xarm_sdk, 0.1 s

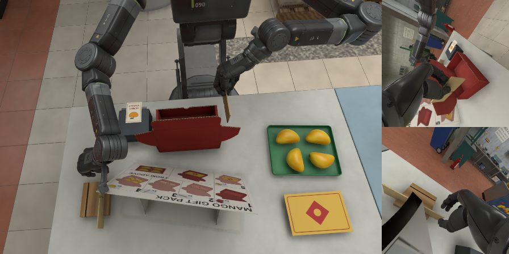R 589 -435 102, 1 -1 -100, -6 -100 1, 27, tips 15 26 125, 24 67 126, 6 67 125, -10 40 66, -22 39 60. L 381 15 216, 42 -11 -90, 5 99 -10, 0, tips 16 -41 124, 23 -54 125, 7 -54 125, -10 -42 56, -22 -42 51. Base. Camera 799 -111 894, -40 0 -92, 8 100 -3
right.set_servo_cartesian([588.9, -434.9, 101.8, 179.5, -0.8, -3.2])
right.set_gripper_position(236)
right.move_thumb(15.2, 25.8, 124.6)
right.move_index(24.0, 67.4, 125.6)
right.move_middle(6.5, 67.4, 125.3)
right.move_ring(-9.8, 40.1, 66.2)
right.move_little(-21.5, 38.9, 59.5)
left.set_servo_cartesian([380.8, 15.2, 215.9, -173.8, 25.0, 179.9])
left.set_gripper_position(0)
left.move_thumb(15.6, -40.9, 124.3)
left.move_index(23.2, -54.3, 125.5)
left.move_middle(6.7, -53.9, 124.6)
left.move_ring(-10.5, -42.1, 55.8)
left.move_little(-22.2, -42.3, 50.9)
base.move(0.0, 0.0, 0.0)

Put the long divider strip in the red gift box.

right.set_servo_cartesian([593.3, -440.8, 88.5, 174.6, -0.3, -0.6])
right.set_gripper_position(240)
right.move_index(23.7, 68.0, 124.9)
right.move_ring(-9.9, 40.2, 65.7)
right.move_little(-21.3, 38.8, 59.6)
left.move_thumb(17.3, -54.9, 119.2)
left.move_index(21.6, -46.3, 122.5)
left.move_middle(6.1, -48.2, 121.6)
left.move_ring(-10.7, -42.3, 55.7)
left.move_little(-21.8, -42.3, 50.7)
base.move(0.0, 0.1, 0.0)
